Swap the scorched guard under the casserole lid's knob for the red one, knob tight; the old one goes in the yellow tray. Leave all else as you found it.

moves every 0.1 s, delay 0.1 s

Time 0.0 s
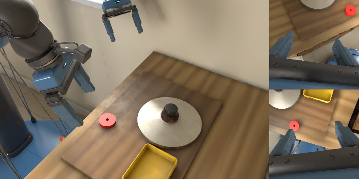C543 R471604345537593497488502401094e377578367 L493616440533574442409509459094e394581467

hold
R499501501498495500500 L499500498502504497500
R497503503495487500500 L498501496506510493500
R495505506491478500500 L497502493511518487500
R494507508487468500497 L495503490515526481497
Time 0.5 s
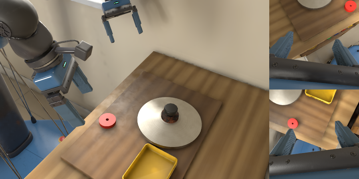C543 R470605346538593497502496400094e377578367 L493616439533575443406519471094e394581467

R493509509485462499500 L494503488517531479500
R492510510484460499500 L494503487518533478495
R492509511483460499500 L494504487519535478500
R492509511483459500497 L495504487519535479500
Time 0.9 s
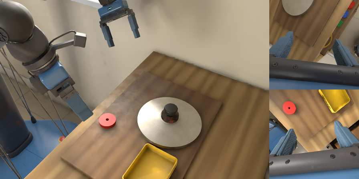C543 R467609350540592498555474421091e371580369 L490618433532579448416549524090e392580469

R492510510483459500500 L495503487518536480500
R492510510483460499500 L494503486518537480500
R492509510482459499500 L494504486518537481500
R492509510482459499497 L494504487518537482497
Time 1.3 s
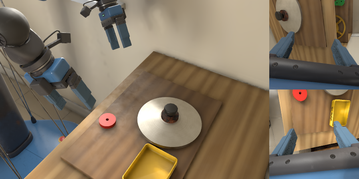C543 R464613355542591499588459477088e365581371 L488620427530584454462554575089e393580471

R492510510482460499500 L494503487518537482500
R493510510481460499500 L494504487517538483500
R492510510481460499500 L494504487517539484500
R492509510481460499497 L494503487517539485497
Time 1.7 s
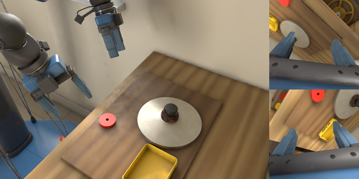C543 R460617359544590499581461544085e358581373 L485621421528588461525533591086e394581473

R492509511481460498500 L495503487517539486500
R492510511481460498500 L495503487517540486500
R492509510481461499500 L494503487516540487500
R492509509482464499500 L494504487516540488500
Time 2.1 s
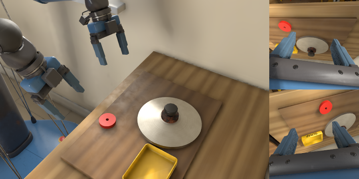C543 R457622364546589500538480590082e352581374 L483623415527591468578499563083e398581473

R494507507485471499500 L495504487516539489500
R496505505490480499497 L495503488515537490497
R498502503495489499497 L495502491512530492500
R499501501498496500497 L497501493508521495500
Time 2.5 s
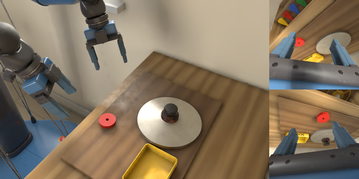C543 R454624366547588501500499600082e348581374 L481625410525594475597476508083e402581471

R500500500499499500497 L499501496504512497500
R500500500500500500497 L499500499
hold
hold
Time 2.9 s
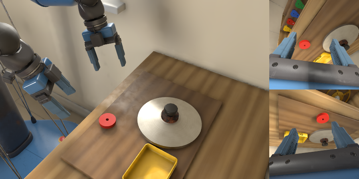C543 R454625367547588501498500600079e348581374 L480625409525594476596472491080e403581471

R500499500
hold
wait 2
B503502500
B509505500
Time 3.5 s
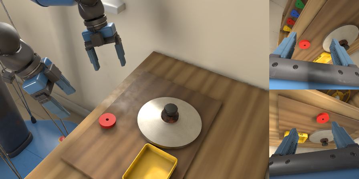C543 R454624367547588501498500600079e348581374 L480625409525594476596473492080e403581471

B517510500
B525515500
B530519500
B533520500
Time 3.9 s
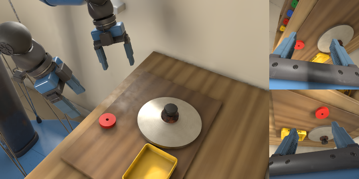C543 R464624367547588501498500600079e356581375 L489624409525594476596472492080e411581471

B532519500
B529517500
B523514500
B516510500
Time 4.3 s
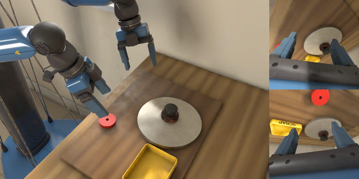C543 R481625368547588501498500600079e372581375 L506625410524594476596473492080e427581472

hold
hold
hold
hold
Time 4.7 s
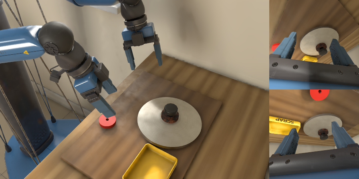C543 R484625368547588501498500600079e377581376 L509625410525594476596473492080e432581472

hold
hold
R508505502500500499500 L505502494503506500500
R515510504500500497500 L508503486506513500496
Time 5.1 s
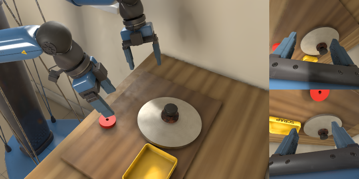C543 R484625368547588501498500600079e377581376 L509625410525594477596473490080e432581472

R523516506500500495500 L511505478509521500500
R529520507500501493500 L515507471512528500493
R533523508500501493500 L518508466513532501500
R535524509500500493497 L520508465512534502497
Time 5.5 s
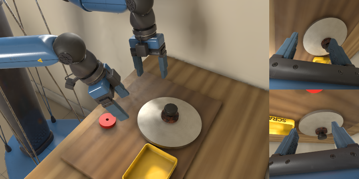C543 R495632371554584500499500600079e382581375 L515628399517597484585477453073e443581463

R534523508500500492500 L520508465511535503500
R529520508500501493500 L518507465510535504497
R521514506500501495500 L517505467509533505500
R513508504500500496500 L515505472507529504500
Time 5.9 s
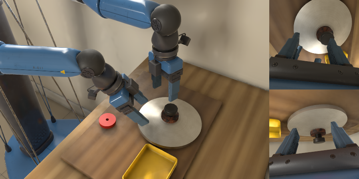C543 R509642374562578500500500600076e392581375 L523632383506600495550492414067e461574445

R506504502 L510504480504521503500
L506502488502513502500
L503500494501506501500
hold
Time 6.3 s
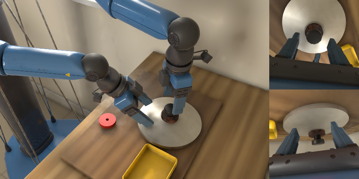C543 R511644375564577500500500600076e396581375 L528633375500600500524500403067e472565432

L500500500500500500500
L500500500
hold
R500501500 L500500500500500500496
R500505500 L500502500500503500500
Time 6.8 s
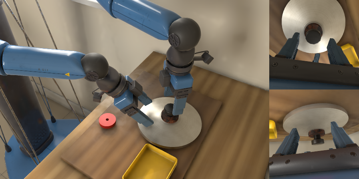C543 R511644375564577500500500600076e395581375 L528633375500600500523500403067e472564432

R500509501 L500505501500506500491
R500510501 L499509501500510500500
R500510500 L499511500500512500489
R500508500 L500513500500510500500
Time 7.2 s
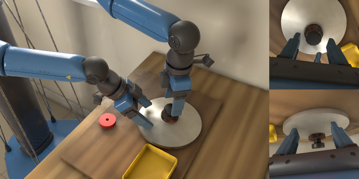C543 R511647375564577500500500600076e396581375 L528636375500600501514501401058e473564431

R500506500 L500514500500507500500
L500514500500504500500
R500507500 L501513500
L501509500
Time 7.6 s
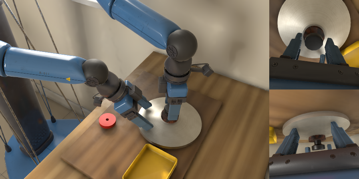C543 R511648375565576500500500600076e397580375 L527641375500600501503501400056e474563430

L501503500
hold
L501500500500500500473
hold
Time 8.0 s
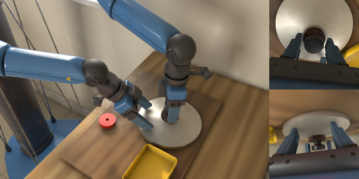C543 R511648375565576500500500600076e397580375 L527643375500600501502501400056e474563430

hold
hold
hold
hold
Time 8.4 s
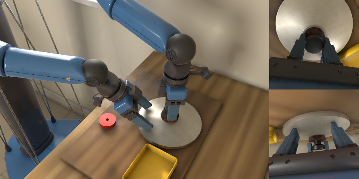C543 R511648375565576500500500600076e397580375 L527643375500600500502500400040e474563430

L502500500500496500500
L502500500500478500500
L502500499500458500500
L502500499500449500500
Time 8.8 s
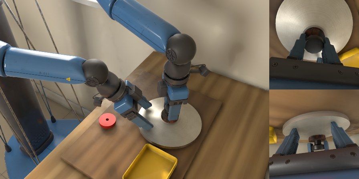C543 R511648375565576500500500600076e397580375 L527643375500600501525500403040e474563430

L502500499500447500500
L502500499500447500500
L502500499500447500500
L502500499500447500500
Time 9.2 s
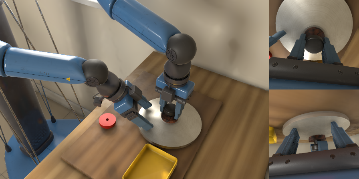C543 R511648375565576500500500600076e397580375 L527643375500600500587500451040e474563430

L502500499500447500500
L502500499500447500500
L502500499500447500500
L502500499500448500500
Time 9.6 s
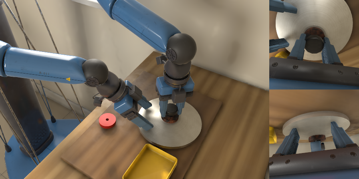C543 R511648375565576500500500600076e397580375 L527643375499600500595500530040e474563430

L502500499500448500500
L503500499500447500500
L503501499500447499500
L503500499500447499500
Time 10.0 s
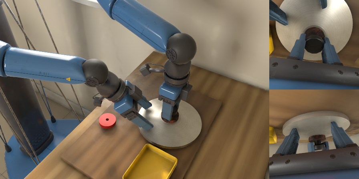C543 R511648375565576500500500600076e397580375 L527643375499600500545500589040e474563430

L503500499500447500500
L503500499500447500500
L503500500500447500500
L503500500500447500500
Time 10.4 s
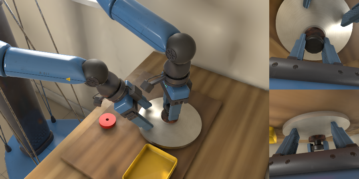C543 R511648375565576500500500600076e397580375 L527643375500600500466500594040e474563430

L503500500500447500500
L503500500500448500500
L503500500501447500500
L502500500501447500500
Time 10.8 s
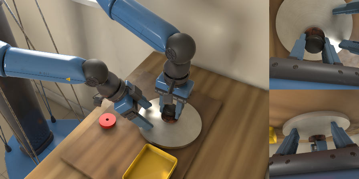C543 R511648375565576500500500600076e397580375 L527643375500600500409500541040e473563431

L502500500500447500500
L502500500500447500500
L502500500500451500500
L502501500500470500500
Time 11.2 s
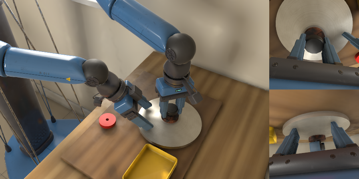C543 R511648375565576500500500600076e397580375 L527643375500600500407500463040e473563430

L502501500500490500500
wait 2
L502501500500500500510
L502501500500500500508
hold
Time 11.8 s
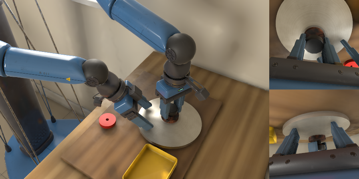C543 R511648375565576500500500600076e397580375 L527643375500600500415500447040e474563430

hold
L501501500500504500500
L501500500500524500500
L500500500500544500500
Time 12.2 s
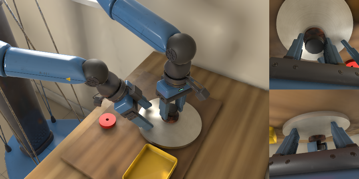C543 R511648375565576500500500600076e397580375 L527643375501600500414501449048e474563430

L500501500500553501500
L501502500500555501500
L502501500500554500500
L501500499500554500500
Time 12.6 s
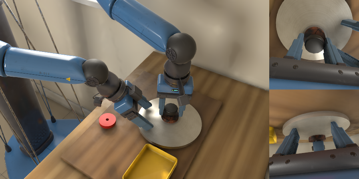C543 R511648375565576500500500600076e397580375 L527643375500600500402500521048e474563430

L501500499500555500500
L501501500500555500500
L501501500500554500500
L501501500500554500500
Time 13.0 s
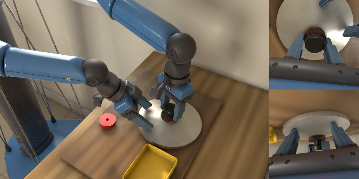C543 R511648375565576500500500600076e397580375 L527643375500600500450501586048e474563430

L501501500500555500500
L501501500501555500500
L501501500501554500500
L501500499500555500500
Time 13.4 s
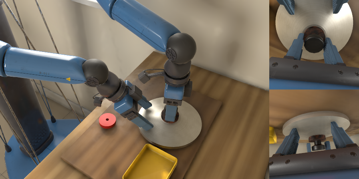C543 R511648375565576500500500600076e397580375 L527643375500600500530500595048e474563430

L501500500500555500500
L501501500500555500500
L501501500500555500500
L501501500500554500500
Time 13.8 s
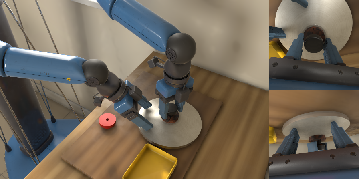C543 R511648375565576500500500600076e397580375 L527643375500600500591500541048e474563430

L501501500501554500500
L501501500501555500500
L501500499500555500500
L501500499500554500500
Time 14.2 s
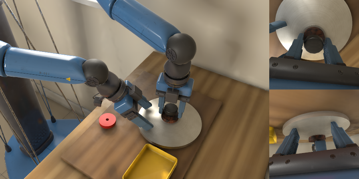C543 R511648375565576500500500600076e397580375 L527643375500600500592500460048e474563430

L501501500500555500500
L501501500500555500500
L502501500500555500500
L501500500500554500500
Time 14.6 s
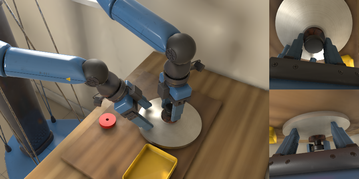C543 R511648375565576500500500600076e397580375 L527643375500600500531500405048e474563430

L501500500500554500500
L501501500500551500500
L501501500500532500500
L501501499500511500500
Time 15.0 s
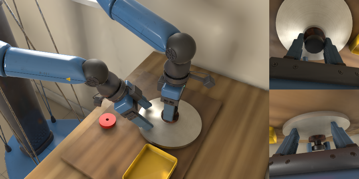C543 R511648375565576500500500600076e397580375 L527643375500600500453500412048e474563430

hold
L501501500500500500481
hold
hold
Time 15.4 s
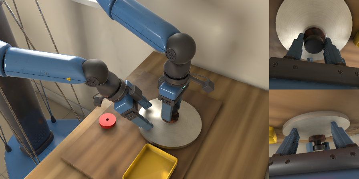C543 R511648375565576500500500600076e397580375 L527643375501600500444500417048e473563430

hold
L502500500501496501500
L502500500500476501500
L502500500500456500500
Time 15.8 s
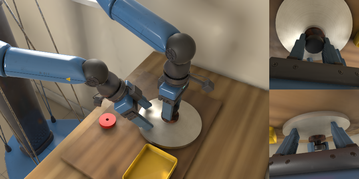C543 R511648375565576500500500600076e397580375 L527643375500600500446500416040e474563430

L501500500500447500500
L501500500500445500500
L501500499500445500500
L501500499500445500500
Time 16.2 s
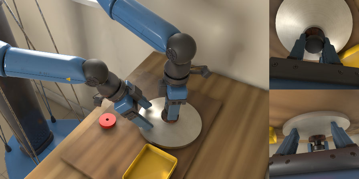C543 R511648375565576500500500600076e397580375 L527643375500600500517500402040e474563430

L502500499500445500500
L502500499500445500500
L502500499500446500500
L502500499500445500500
